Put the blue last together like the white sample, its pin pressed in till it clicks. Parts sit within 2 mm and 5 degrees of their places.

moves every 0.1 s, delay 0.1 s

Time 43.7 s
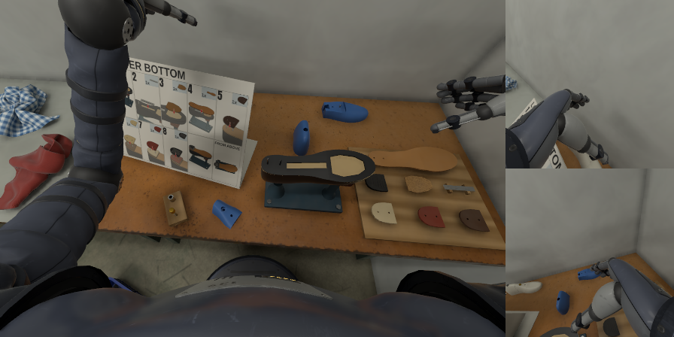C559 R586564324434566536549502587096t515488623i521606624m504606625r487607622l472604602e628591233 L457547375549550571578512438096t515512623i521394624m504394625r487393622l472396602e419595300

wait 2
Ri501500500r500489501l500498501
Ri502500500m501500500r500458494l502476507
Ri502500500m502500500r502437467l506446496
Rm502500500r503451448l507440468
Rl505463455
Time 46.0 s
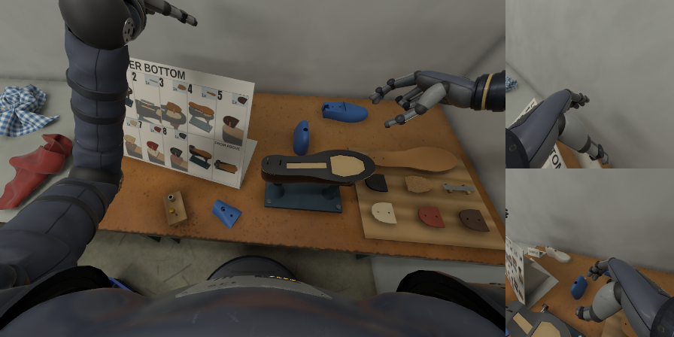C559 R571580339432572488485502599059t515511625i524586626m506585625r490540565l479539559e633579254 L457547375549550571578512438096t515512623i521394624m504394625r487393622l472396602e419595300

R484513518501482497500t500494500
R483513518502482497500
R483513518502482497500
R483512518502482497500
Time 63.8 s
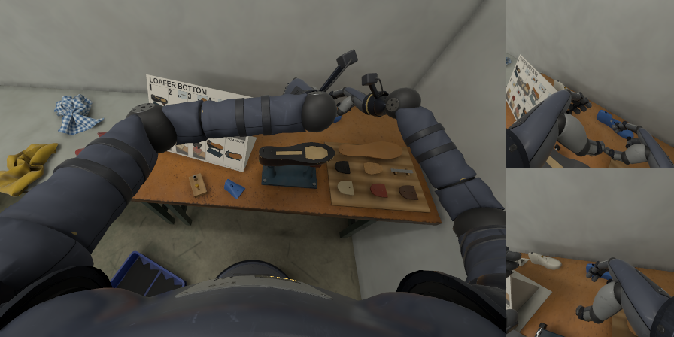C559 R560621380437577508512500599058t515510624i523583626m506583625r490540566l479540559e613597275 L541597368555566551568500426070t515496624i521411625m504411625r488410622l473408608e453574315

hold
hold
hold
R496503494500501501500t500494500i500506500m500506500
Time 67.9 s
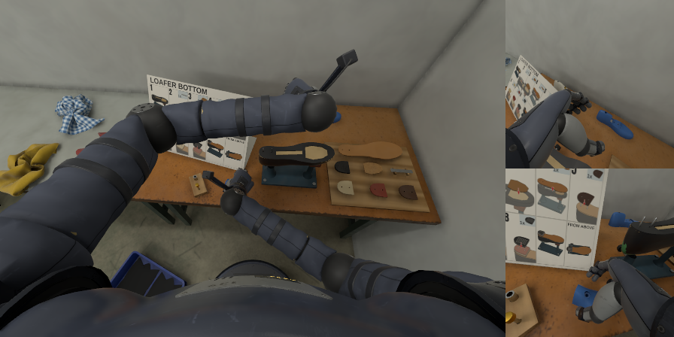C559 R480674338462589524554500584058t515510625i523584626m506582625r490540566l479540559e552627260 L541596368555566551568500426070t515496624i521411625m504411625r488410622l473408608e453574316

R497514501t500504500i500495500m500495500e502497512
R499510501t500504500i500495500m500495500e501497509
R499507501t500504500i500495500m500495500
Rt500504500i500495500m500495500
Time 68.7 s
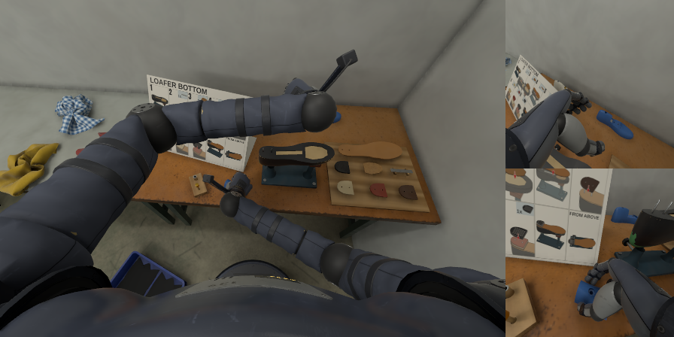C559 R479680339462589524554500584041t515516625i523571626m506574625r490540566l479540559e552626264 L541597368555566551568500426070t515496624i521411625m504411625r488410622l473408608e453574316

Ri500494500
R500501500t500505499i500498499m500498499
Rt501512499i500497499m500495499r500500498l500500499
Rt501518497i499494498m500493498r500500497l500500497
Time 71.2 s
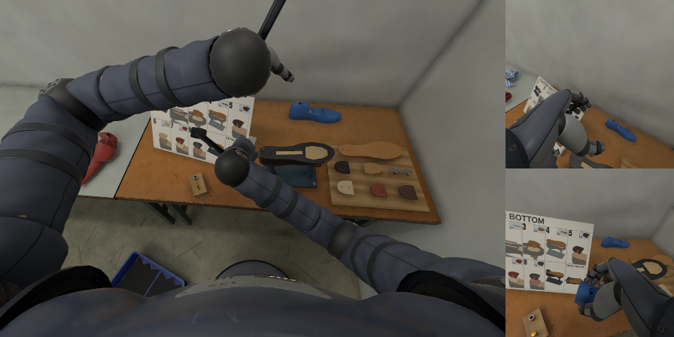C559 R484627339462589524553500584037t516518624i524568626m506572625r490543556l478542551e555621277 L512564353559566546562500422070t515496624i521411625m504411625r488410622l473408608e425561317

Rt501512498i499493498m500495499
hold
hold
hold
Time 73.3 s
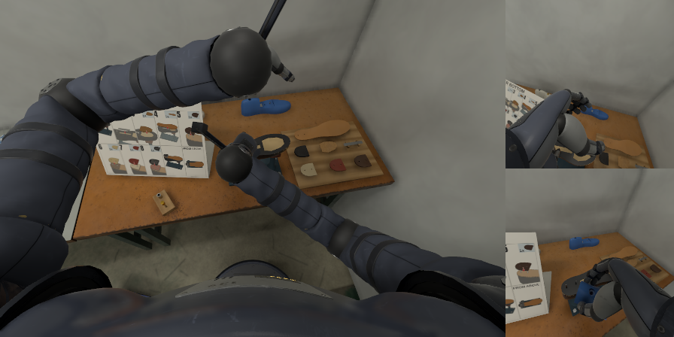C559 R485626339462589524554501584037t515518624i524568625m506573625r490543556l478542551e555621276 L512564353559566546562499422070t515496624i521411625m504411625r488410622l473408608e425561317

B500500421
B500500422
B500500424
L500499500 B500500428
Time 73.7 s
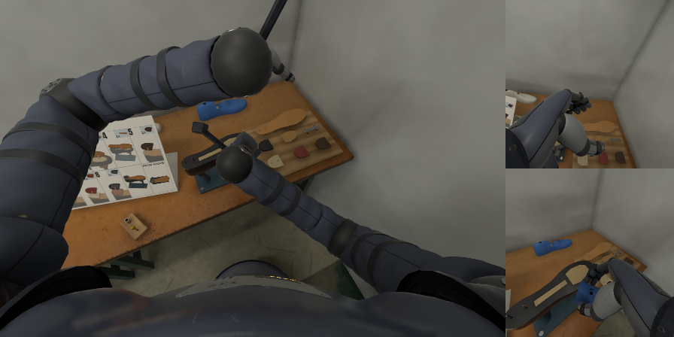C559 R485626339462589524554501584037t515518624i524568625m506573625r490543556l478542551e555621276 L512565352559566546562500422070t515496624i521411625m504411625r488410622l473408608e425561317

B500500434
B500500442
L499500499 B500500451
R499500499 B500500461
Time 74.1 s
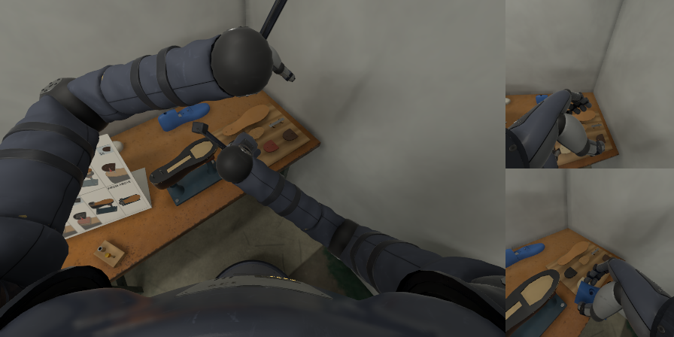C559 R485626339461589524554501584037t515518624i524568625m506573625r490543556l478542551e555621276 L512564353559566546562500422070t515496624i521411625m504411625r488410622l473408608e425561317

L498500500 B500500471
R498499500 L498500500 B500500482
R498499500
L498500500 B507500500
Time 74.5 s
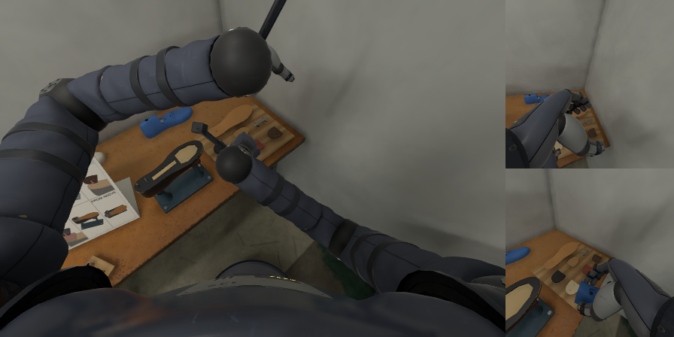C559 R484626339462589524554501584037t515518624i524568625m506573625r490543556l478542551e554621277 L512564353559566547562500422070t515496624i521411625m504411625r488410622l473408608e425561317

B519500501
B532500501
B542500501
B551500500
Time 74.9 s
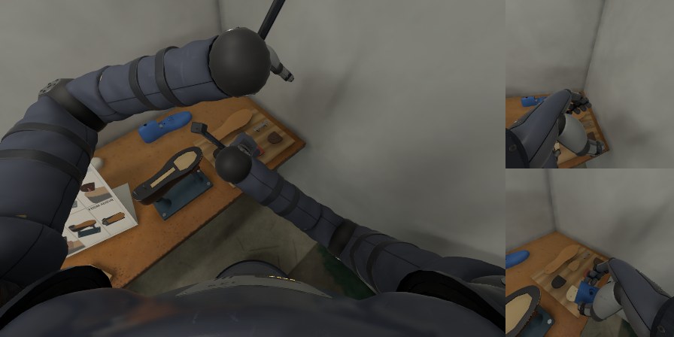C559 R484625339462589524554500584037t515518624i524568625m506573625r490543556l478542551e555621277 L512564353559566547562500422070t515496624i521411625m504411625r488410622l473408608e425562318

R500501502 B559500500
R500500500500499500500 B563500500
L500500500 B564500500
B562500500
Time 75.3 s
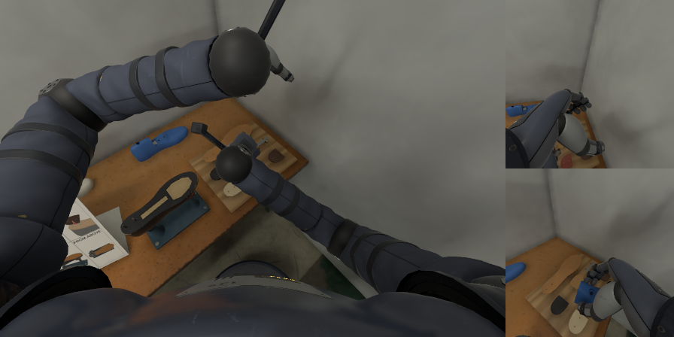C559 R484626339462589524554500584037t515518624i524568625m506573625r490543556l478542551e555621277 L512564353559566547562500422070t515496624i521411625m504411625r488410622l473408608e425562317

B559500501
B553500501
B544500500
B533500500
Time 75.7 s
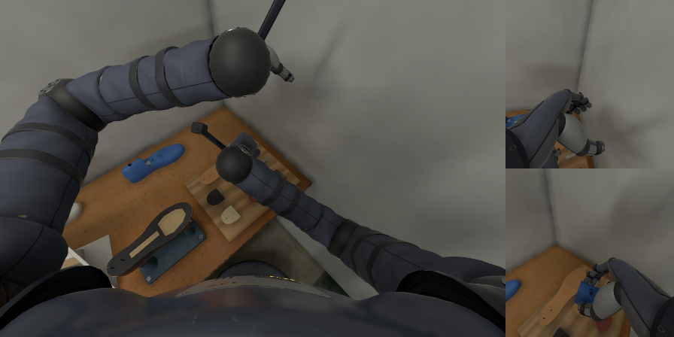C559 R484626339461589524554501584037t515518624i524568625m506573625r490543556l478542551e555621275 L512565352559566546562499422070t515496624i521411625m504411625r488410622l473408608e425561316

B521500500
hold
B501500505
B499500515
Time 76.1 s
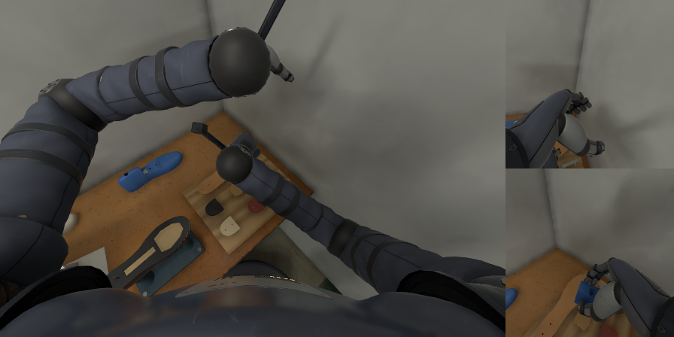C559 R484626339461589524554501584037t515518624i524568625m506573625r490543556l478542551e555621276 L512565353559566546562499422070t515496624i521411625m504411625r488410622l473408608e425562316

B500500527
R498501501 L498500502 B500500538
B500500548
R498500500 L498500500 B500500557
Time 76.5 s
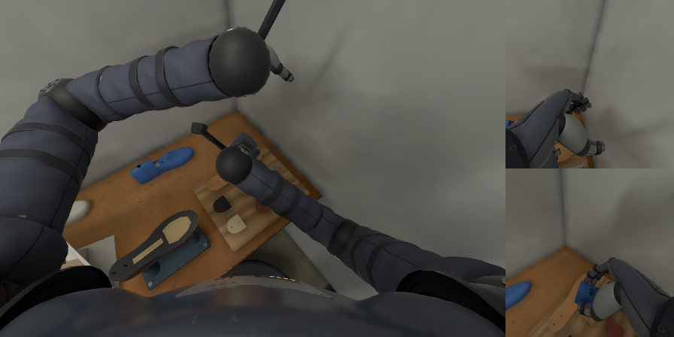C559 R484626339461589524554501584037t515518624i524568625m506573625r490543556l478542551e555621276 L512565353559566546562499422070t515496624i521411625m504411625r488410622l473408608e425561316

B500500564
L499499498 B500500570
B500500575
B500500578
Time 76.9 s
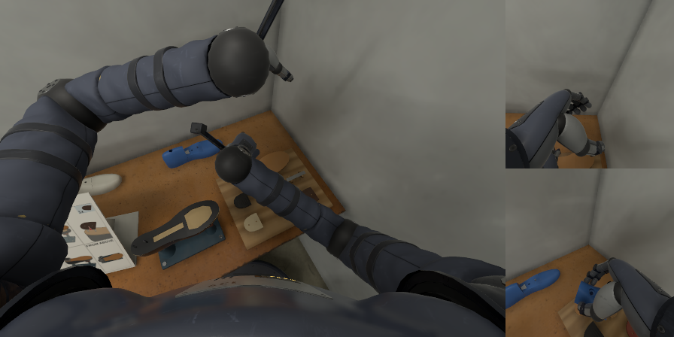C559 R484626339461589524554501584037t515518624i524568625m506573625r490543556l478542551e555621277 L511564353559566547562500422070t515496624i521411625m504411625r488410622l473408608e424562317

R499499500 B500500579
B500500579
B500500578
B500500574
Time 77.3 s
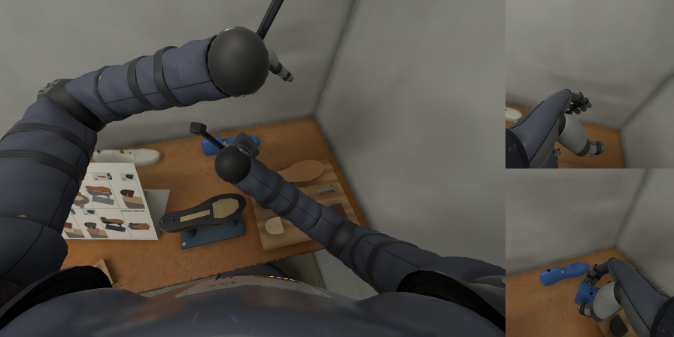C559 R484626339462589524554500584037t515518624i524568625m506573625r490543556l478542551e554621277 L511564353559566546562499422070t515496624i521411625m504411625r488410622l473408608e425562317

B500500569
R501500500 B500500562
B500500554
B500500545
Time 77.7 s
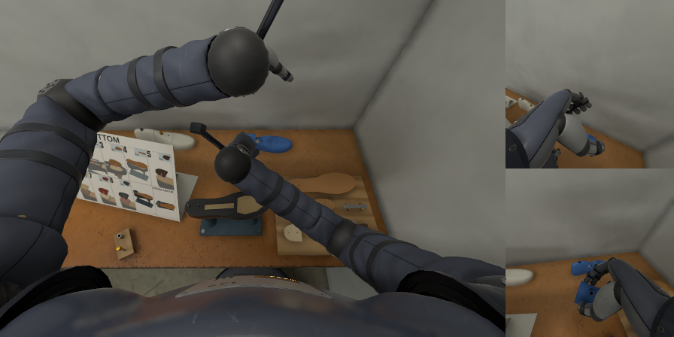C559 R484626339462589524554500584037t515518624i524568625m506573625r490543556l478542551e555621277 L511564353559566546562499422070t515496624i521411625m504411625r488410622l473408608e425562317

B500500536
R502500500 B500500525
L502500500 B500500514
R502500500 L503500500
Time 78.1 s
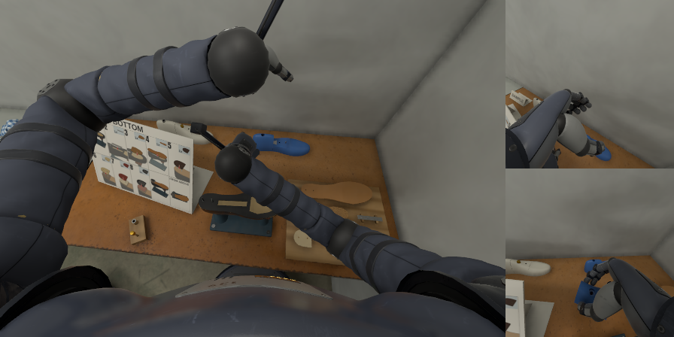C559 R484626339462589524554500584037t515518624i524568625m506573625r490543556l478542551e555621277 L512564353559566546562499422070t515496624i521411625m504411625r488410622l473408608e425562317

hold
hold
hold
hold
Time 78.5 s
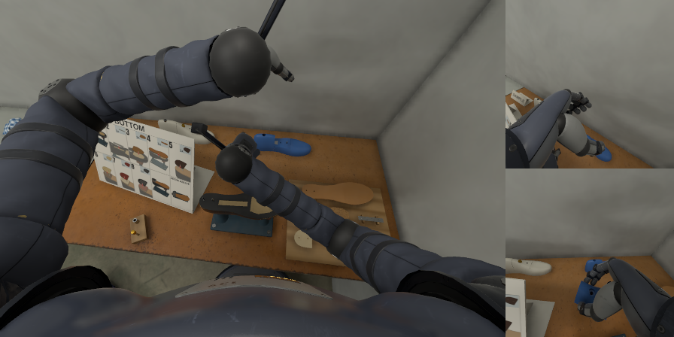C559 R484626339461589524554501584037t515518624i524568625m506573625r490543556l478542551e555621276 L512564353559566546562500422070t515496624i521411625m504411625r488410622l473408608e425562317

R505505503 L499507503499500501500t500499500r500501500
R513512507501499501500 L499517506
R523523510502497503500 L498530511498500502500
R530531512502495505500 L498540514497500504500e493514495
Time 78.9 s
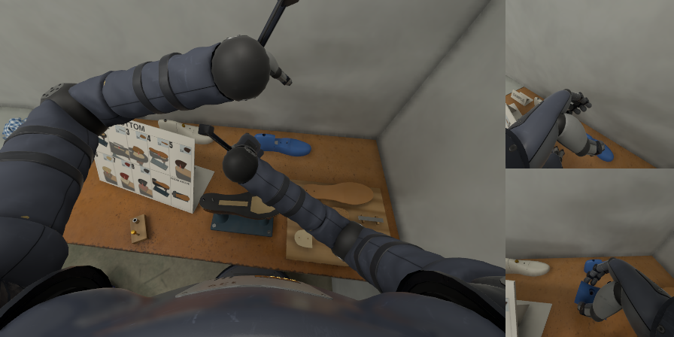C559 R489631342459588524552500585037t515518624i524568625m506573625r490543556l478542551e562622274 L511572355558568545562499422070t515495624i521411625m504411625r488410622l473408608e424565316

R536536511503493506500t500513498i498493499m500494498 L499545516497500504500e494514495
R538537510504491506500t501515497m500493498 L499546517498500504500
R538536510504491506500t501517497i499492498m500492498e552492482 L498547517498500503500
R538534513503491505500i499491498 L497546517498500502500
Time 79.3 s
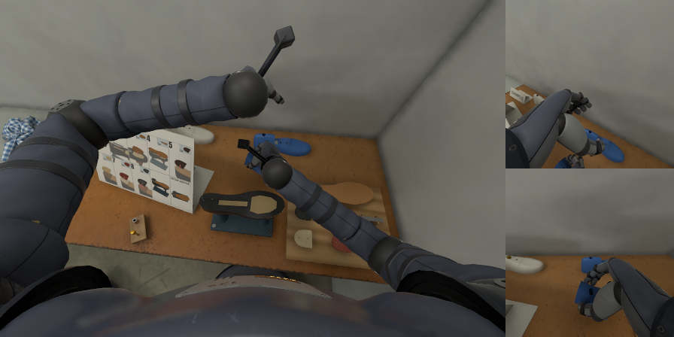C559 R504646347449583523541500591037t515518624i523568626m507573625r490543556l478542551e583621266 L510592363554573542562500422069t515495624i521411625m504411625r488410622l473408608e422572313

R538531518501490503500 L496547517499500502500
R538527524500490502500 L495547517e499517493
R537520531500491500500 L494547517e498515493
R534514537500491497500 L492547516e498517491
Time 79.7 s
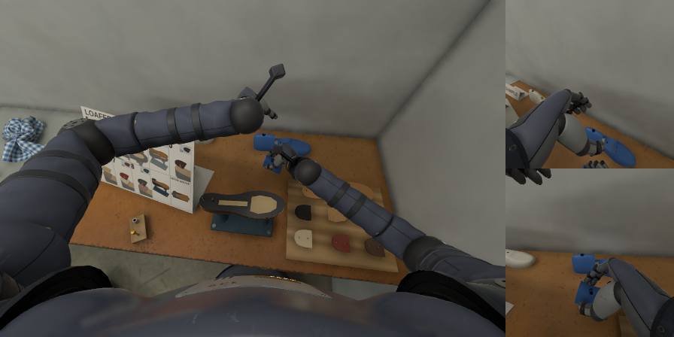C559 R520658357444581516528501596037t515518624i523568626m507572625r490543556l478542551e597614269 L508612370553574541562500421069t515495624i521411625m504411625r488410622l473408608e421580310

R528506543499490495500 L490547515e497518490
R523501546498490493500 L488546516501500498500e497517490
R516498549498491492500 L486546516502500497500e497517489
R510499548499492492500 L485546515502499497500e499518489
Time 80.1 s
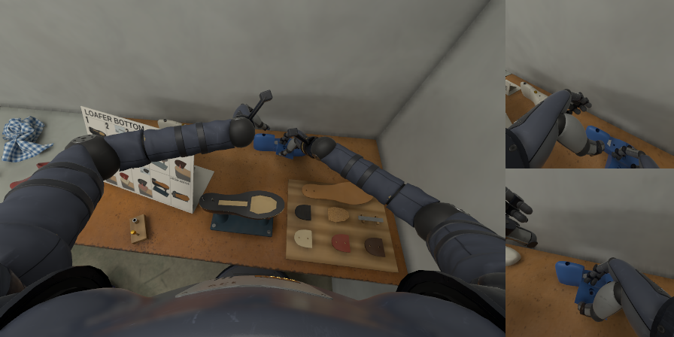C559 R530660376450587506514501599037t515518624i523568626m507572625r490543556l478542551e598602286 L503633377554573542562500421069t515495624i521411625m504411625r488410622l473408608e420588305

R502505539500494493500 L486546514502499497500e502518489
R498513528500497495500 L489542513503500497500e505517490
R495514515 L492532510
R496511505 L495521506501500498500
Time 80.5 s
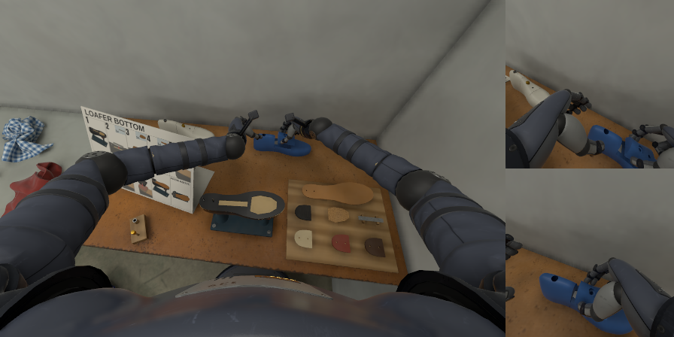C559 R530665389456590503508500600037t515518624i523568626m507572625r490543556l478542551e589598297 L498651382556570544562500421069t515495624i521411625m504411625r488410622l473408608e422595301

R498507500 L498509503
hold
hold
hold
hold
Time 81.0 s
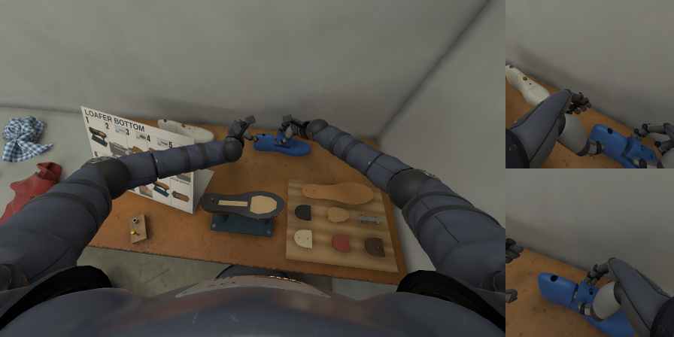C559 R529666390456590503508500600037t515518624i523568626m507572625r490543556l478542551e587598297 L498653383557569545562499421069t515495624i521411625m504411625r488410622l473408608e422596300

hold
hold
L500499500
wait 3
R499500500
R497501500
R496502500501499500500
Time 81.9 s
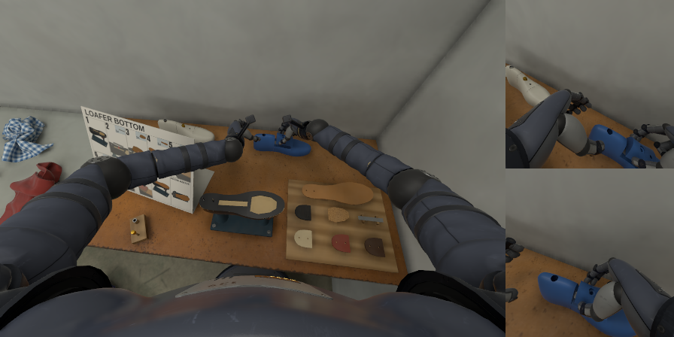C559 R529667390456590503508500600037t515518624i523568626m507572625r490543556l478542551e586598297 L498653383557569545562499421069t515495624i521411625m504411625r488410622l473408608e422596301

R496503500
R497505500501500499500
R499506500
R500505500
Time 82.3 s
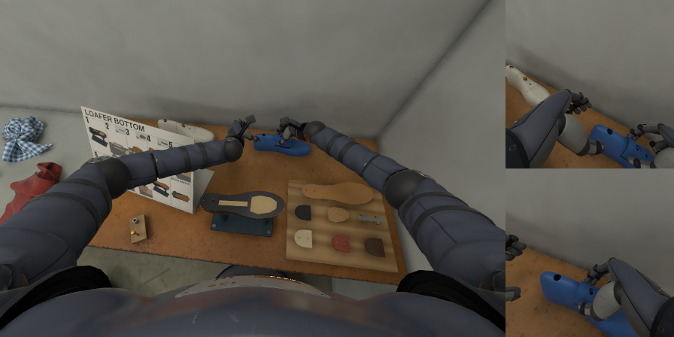C559 R528669390457590504507499600037t515518624i523568626m507572625r490543556l478542551e585599297 L498653383557569545562499421069t515495624i521411625m504411625r488410622l473408608e422596301

R500504500
hold
hold
hold
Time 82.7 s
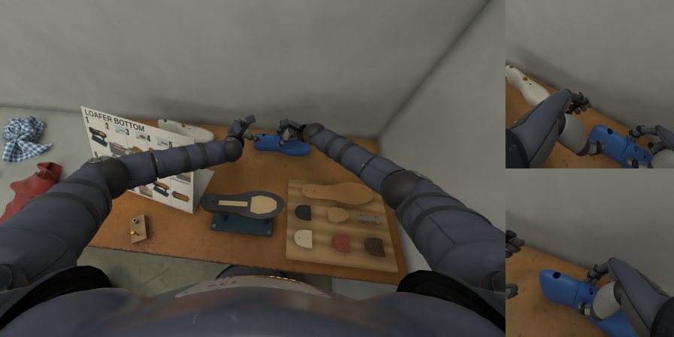C559 R527670390457590504507499600037t515518624i523568626m507572625r490543556l478542551e584600297 L498653383557569545562499421069t515495624i521411625m504411625r488410622l473408608e422596301

hold
hold
R499499500
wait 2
R500501500
R500503500
R500503500
R500503500
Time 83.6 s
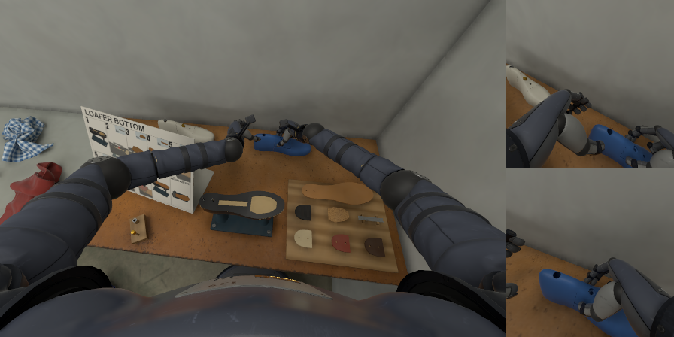C559 R527671390457590504507499600037t515518624i523568626m507572625r490543556l478542551e583600298 L498653383557569545562499421069t515495624i521411625m504411625r488410622l473408608e422596301

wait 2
Rt501513498i500493498m499494498
Rt500504499i500498499m500498499
Rt500499500i500501500m500501500
Rt500498500i499502500m500502500
Rt500497500i499503500m500503500
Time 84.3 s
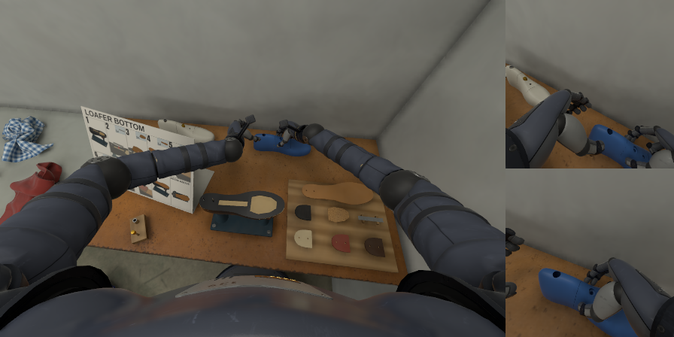C559 R527671390457590504507499600041t515516624i523569626m507574625r490543556l478542551e583600298 L498653383557569545562499421069t515495624i521411625m504411625r488410622l473408608e422596301

Rt500496500i500504500m500504500
Rt500490500i500515500m500510500r500498504l500498504
Rt500494500r500499503l500499503
Rt500498500r500498506l501498505
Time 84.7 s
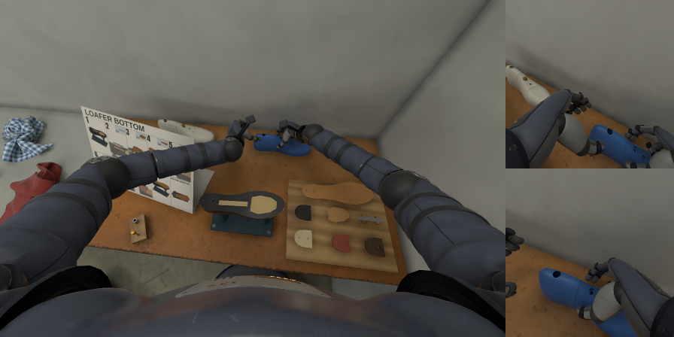C559 R527671390457590504507499600059t515508624i523582626m507583625r490542558l478541554e583600298 L498653383557569545562499421069t515495624i521411625m504411625r488410622l473408608e422596301

Rl500500503
Ri501500500l500500503
Rr500500502l500500502
Rr500500502
Rr500500502l500500501
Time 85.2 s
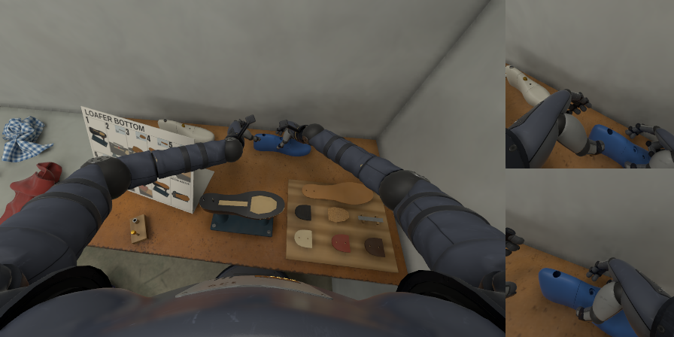C559 R527671390457590504507499600060t515509624i524585626m507585625r490540564l478540558e583600298 L498653383557569545562499421069t515495624i521411625m504411625r488410622l473408608e422596301

Rr500500502l500500501
Rr500500502
hold
Rl501499501
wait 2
Lt500502500i499498500m500506499r500501500
Lt500507501i498492501m500522491r500516496l501508502
Lt500513500i496487500m501541469r501537482l504532499
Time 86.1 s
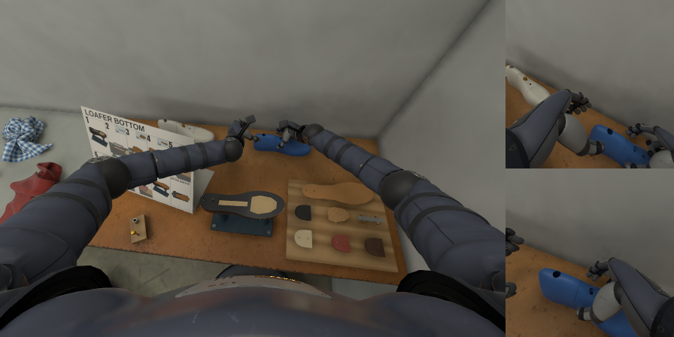C559 R527671390457590504507499600060t515509624i524585626m507585625r490540566l479539560e583600298 L498653383557569545562499421069t515498625i520407626m504420623r488415621l473410609e422596301

Lt500514499i495489499m502537456r502545459l507551478
Lt500509498i496493498m502519462r502529454l505540457
Li498497499m501505480r501511469l501516458
Ll500501474
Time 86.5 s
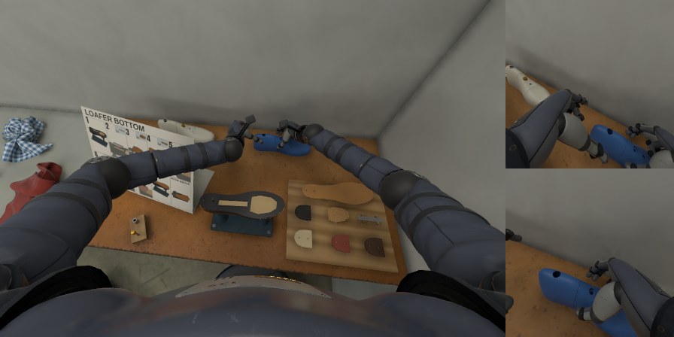C559 R527671390457590504507499600060t515509624i524585626m507585625r490540566l479539560e583600298 L498653383557569545562499421071t515511623i515395624m506456576r490460572l479462570e422596301

Ll500499490
Lr500500498
Lr501500498e501509493
Lr501500498e503519485
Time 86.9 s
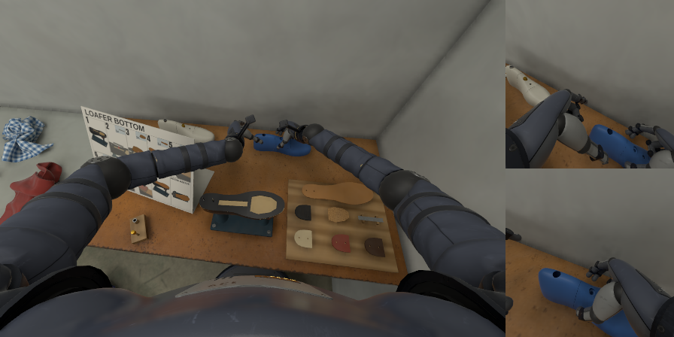C559 R527671390457590504507499600060t515509624i524585626m507585625r490540566l479539560e583600298 L498653384557569545562500421071t515512623i515395624m506457575r490460569l478461560e422597299

Lr500500498e505523481
Le507523481
L500500500e509522481
Le511521480
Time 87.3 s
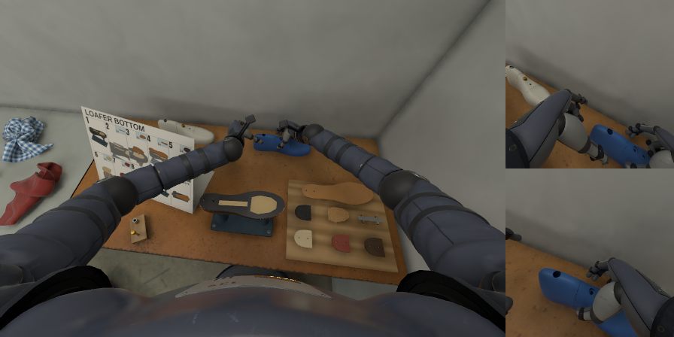C559 R527671390457590504507499600060t515509624i524585626m507585625r490540566l479539560e583600298 L498653384557569544562499421071t515512623i515395624m506457575r490460567l479461560e425607291

R500500500 Le513520480
Le514520480
Le516519480
Li500501500e518517480
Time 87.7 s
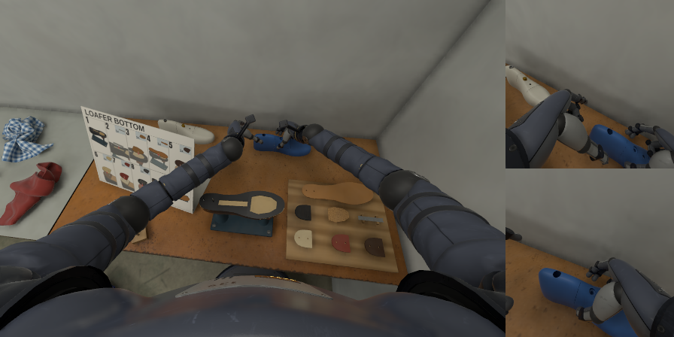C559 R527671390457590504507499600060t515509624i524585626m507585625r490540566l479539560e583600298 L498653384557569544562499421071t515512623i515395624m506457575r490460567l479461560e431615283

R501497500 L495498498500499501500t500491501i500509501e510511485
R502493499 L488495495498499504500t500489501i500512501e496503493
R504486498500500502500 L478486494495500507500t500487500i500512500
R506479497500499504500 L468476495493500509500t500488500i500512500
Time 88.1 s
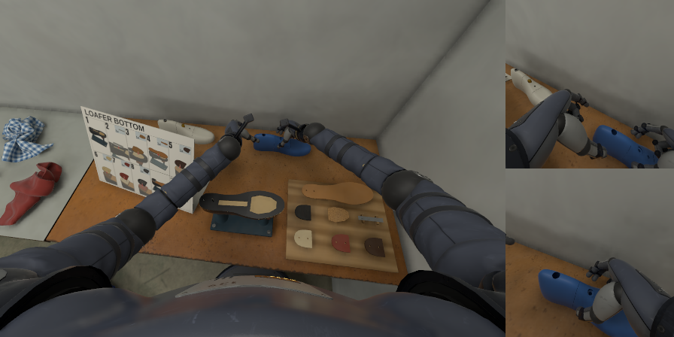C559 R528668389456590504507499600060t515509624i524585626m507585625r490540566l479539560e586599297 L492650382553573542562500422053t515501624i515408625m506457575r490460567l479461560e430617280

R513478494501498508500 L463468499492500511500t500487500i500513500
R522480489501496513500 L463462504491500512500t500486500i500513500
R533486486500495515500 L466460508491500511500t500488500i500512500e481476523
R540488486499495514500e526502477 L468461510492500510500t500490500i500505500e483475523
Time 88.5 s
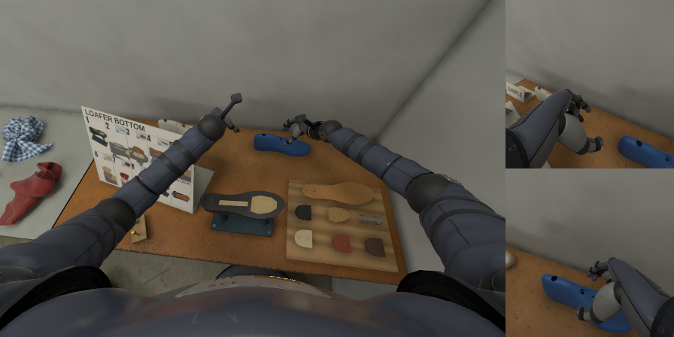C559 R537660386442581502503499600060t515509624i524585626m507585625r490540566l479539560e599596293 L476636382540586532563500422029t515484624i515424625m506457575r490460567l479461560e421609286

R544489486499495512500e518513472 L468461511493500509500t500498500i500504500e486475521
R546488485500494510500e516509475 L466460510494499508500t500498500e487475520
R543488487500495507500 L465458510495499506500i500503500r500499499l500500499
R532491491500496504500 L465458509496500505500t501491499i501510498m500500498r500499498l500500498
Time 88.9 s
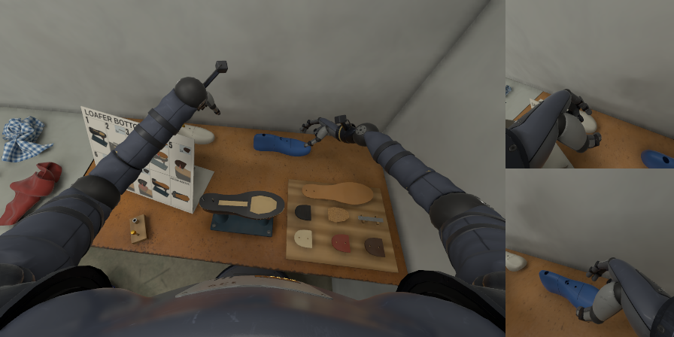C559 R556654380431572497495500600060t515509624i524585626m507585625r490540566l479539560e607598283 L461619386530592525563500423023t515480624i515428625m506457575r490460567l478461560e414599294

R518495495500497502500 L464459508497500504500t500499500i500502500m500499500r500500499l501500500
R507498498 L463461507498500502500i500497500
R501500499 L461462504i499495501m500500501r500500501l500500501
L459462500500500499500t500501500
